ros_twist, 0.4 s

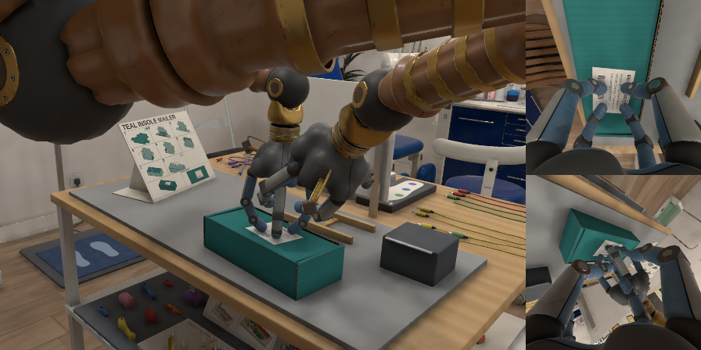R 527 -91 1030, 19 69 -69, 18 67 72, 28, tips 0 -17 179, 55 0 179, 0 30 179, -140 0 161. L 582 17 924, -3 1 -100, 70 71 -2, 42, tips 0 32 179, 30 1 178, 1 -30 178, -30 1 178. Base. Camera -53 -642 1308, 64 71 -29, 75 -66 3

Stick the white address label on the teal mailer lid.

right_twist: {linear: {x: -0.007, y: -0.020, z: 0.019}, angular: {x: 0.00, y: 0.00, z: 0.00}}
right_gripper: {position: 0.058}
right_thumb: {thumb_x: 0.000, thumb_y: -0.053, thumb_z: 0.002}
right_index: {index_x: -0.027, index_y: -0.001, index_z: -0.002}
right_middle: {middle_x: 0.000, middle_y: 0.026, middle_z: 0.000}
right_ring: {ring_x: 0.099, ring_y: 0.000, ring_z: 0.046}
left_twist: {linear: {x: 0.001, y: 0.005, z: 0.062}, angular: {x: 0.00, y: 0.00, z: 0.00}}
left_gripper: {position: 0.068}
left_thumb: {thumb_x: 0.000, thumb_y: 0.033, thumb_z: 0.000}
left_index: {index_x: 0.037, index_y: -0.003, index_z: 0.000}
left_middle: {middle_x: -0.003, middle_y: -0.037, middle_z: 0.001}
left_ring: {ring_x: -0.036, ring_y: -0.003, ring_z: 0.001}
cmd_vel: {linear: {x: 0.000, y: 0.000}, angular: {z: -0.003}}
